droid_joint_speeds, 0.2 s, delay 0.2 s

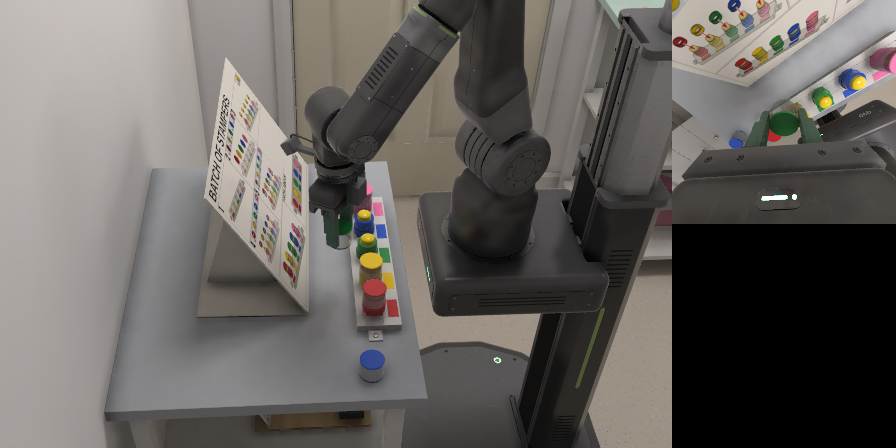R joints -24 19 122 4 40 -129, 331 61 135, -4 3 -100, -50 -87 -1, 39. Torso joints 469. Base. Camera 385 1047 1013, -4 -75 -66, -100 5 0

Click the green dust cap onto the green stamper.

[0.27, 0.14, 0.24, 0.03, -0.30, -0.82, 1.00, 0.000, 0.000, 0.000, 0.00]
